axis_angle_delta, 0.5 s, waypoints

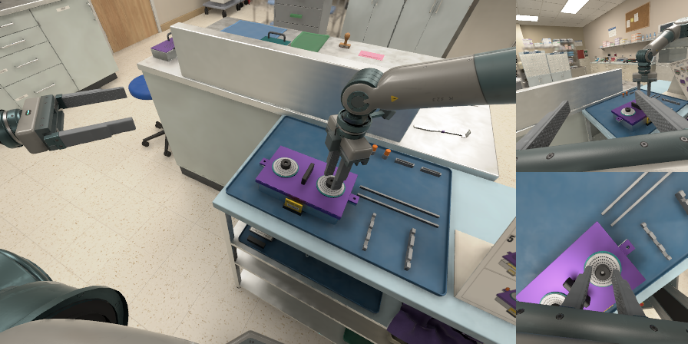R 587 -31 95, 0 0 -100, -87 -49 0, 40. L 448 437 306, 72 -69 -7, -69 -72 4, 128. Base. Camera 128 28 601, 62 21 -76, 32 -95 0

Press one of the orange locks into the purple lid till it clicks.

right position: 6.2 -3.2 2.2; rotation: -0.12 -0.43 0.89 14.2
left position: 0.0 0.0 0.0; rotation: 0.69 -0.72 0.05 0.1
base: 0.0 0.0 0.0
